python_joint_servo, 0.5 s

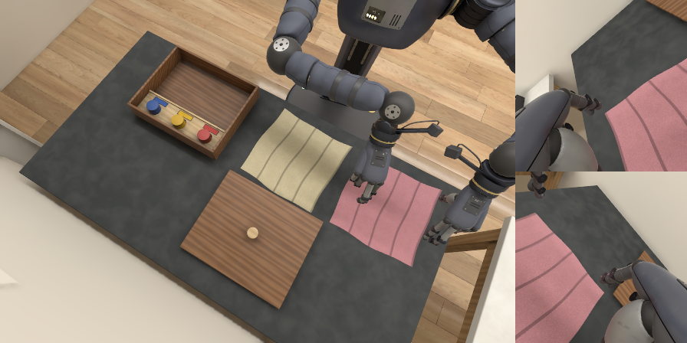R joints 83 3 -76 80 46 -87 64, 600 95 116, 1 -1 -100, 99 14 1, 96, tips 15 -11 123, 23 102 126, 6 104 126, -10 40 73, -22 38 74. L joints 78 54 -69 93 64 -70 30, 636 294 116, 1 2 -100, -99 12 -1, 96, tips 15 12 123, 23 -106 124, 6 -106 125, -10 -40 66, -21 -39 60. Torso joints 562. Base. Camera 922 -104 870, -30 -11 -95, -35 94 1
right.servo_j([1.448, 0.046, -1.319, 1.388, 0.804, -1.517, 1.111])
right.gripper.move(0.096)
right.move_thumb(0.015, -0.011, 0.123)
right.move_index(0.023, 0.102, 0.126)
right.move_middle(0.006, 0.104, 0.126)
right.move_ring(-0.010, 0.040, 0.073)
right.move_little(-0.022, 0.038, 0.074)
left.servo_j([1.365, 0.945, -1.196, 1.615, 1.117, -1.218, 0.531])
left.gripper.move(0.096)
left.move_thumb(0.015, 0.012, 0.123)
left.move_index(0.023, -0.106, 0.124)
left.move_middle(0.006, -0.106, 0.125)
left.move_ring(-0.010, -0.040, 0.066)
left.move_little(-0.021, -0.039, 0.060)
torso.move(0.562)
base.move(0.000, 0.000, 0.000)

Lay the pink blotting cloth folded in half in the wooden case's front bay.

right.servo_j([1.431, 0.045, -1.328, 1.387, 0.789, -1.504, 1.116])
right.gripper.move(0.078)
right.move_thumb(0.015, 0.002, 0.125)
right.move_index(0.024, 0.092, 0.126)
right.move_middle(0.006, 0.094, 0.126)
right.move_ring(-0.010, 0.040, 0.066)
right.move_little(-0.021, 0.039, 0.060)
left.servo_j([1.343, 0.950, -1.199, 1.616, 1.105, -1.196, 0.533])
left.gripper.move(0.079)
left.move_thumb(0.015, 0.000, 0.124)
left.move_index(0.023, -0.093, 0.126)
left.move_middle(0.006, -0.094, 0.125)
